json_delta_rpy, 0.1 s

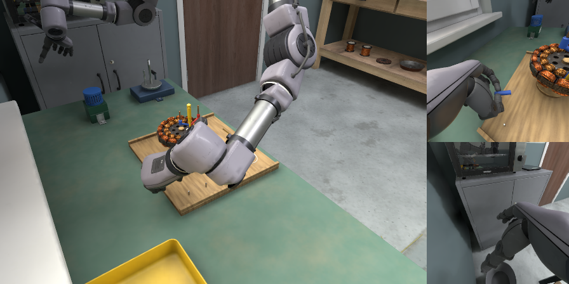R 499 -439 142, 44 -37 -82, -64 -77 0, 96, tips 15 -12 123, 26 105 124, 5 106 125, -16 106 122, -40 102 103. L 403 360 55, -31 -30 -90, -76 64 4, 0, tips 15 -35 108, 21 -54 109, 5 -44 66, -12 -42 59, -27 -39 53. Base. Camera 614 874 556, -45 -67 -58, -83 56 0

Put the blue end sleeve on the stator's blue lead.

{"left": {"position": {"x": -2.2, "y": -1.6, "z": 7.0}, "rotation": {"roll": -0.3, "pitch": -6.2, "yaw": -4.1}, "thumb": {"thumb_x": 0.1, "thumb_y": -0.9, "thumb_z": 0.4}}}
